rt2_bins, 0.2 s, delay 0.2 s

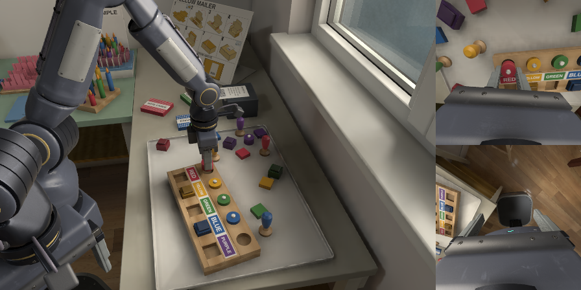R 373 56 251, 0 0 -100, 0 -100 0, 110. L 207 523 71, 0 0 -100, 77 -64 0, 32. Base. Camera 680 20 688, -50 59 -63, 77 64 -2

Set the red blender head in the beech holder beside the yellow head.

0 128 128 128 128 128 128 0 128 127 124 128 128 128 195 128 128 128
